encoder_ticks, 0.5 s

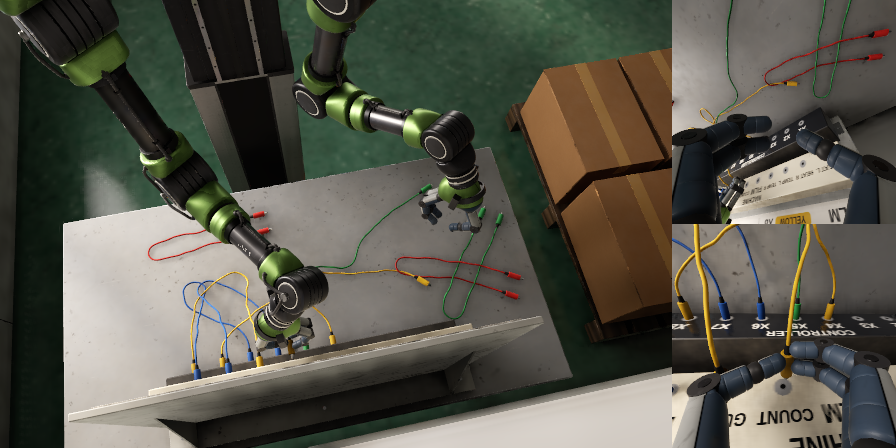R joints -35 17 85 -39 -107 -68, 534 5 1007, 19 9 -98, -13 99 6, 4, tips 0 -7 127, 12 14 129, -12 14 133. L joints 38 -17 137 8 -78 -166, 363 379 1102, 19 -19 -96, 71 71 0, 24, tips 0 21 130, 12 -20 130, -12 -20 131. Torso joints 807. Base. Camera 737 67 2153, -37 7 -93, 19 98 0
1655,2236,3013,1607,835,1269,4,0,-7,127,12,14,129,-12,14,133,2483,1851,3608,2133,1162,155,24,0,21,130,12,-20,130,-12,-20,131,807,0,0,2048

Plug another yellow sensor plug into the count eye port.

1666,2244,3004,1610,842,1272,0,0,8,115,12,4,123,-12,-6,120,2483,1851,3608,2133,1162,155,24,0,21,130,12,-20,131,-12,-21,131,807,0,0,2048
